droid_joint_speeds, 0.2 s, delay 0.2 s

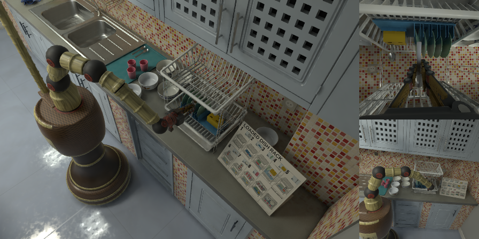R joints 71 24 56 50 84 67 -129, 509 -607 220, 94 8 -32, -9 100 -3, 12. Torso joints 267. Base. Camera -260 -1282 1424, 43 44 -79, 71 -70 0

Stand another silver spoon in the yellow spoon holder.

[-0.13, 0.53, -0.31, -0.44, 0.15, -0.13, 0.16, 1.00, 0.000, 0.000, 0.000, 0.00]
